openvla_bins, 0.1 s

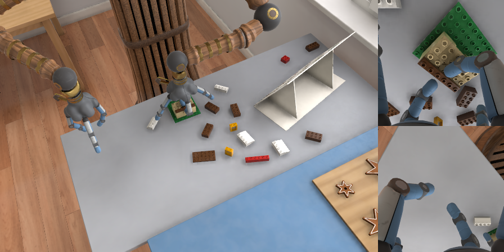R -410 -2 1382, 10 58 81, 92 -36 15, 41, tips 0 -30 179, 146 0 157, 0 30 179, -146 0 157. L -18 -80 1488, 10 60 80, -37 -72 59, 24, tips 0 21 162, 133 0 168, 0 -23 163, -133 0 168. Base. Camera 1197, -9 -58 -81

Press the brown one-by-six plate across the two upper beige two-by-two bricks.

128 128 128 128 128 128 54 128 128 128 128 128 128 128 128 128 128 128 128 128 125 124 128 128 128 35 128 128 129 130 128 127 128 128 128 127 128 128 128 128 128
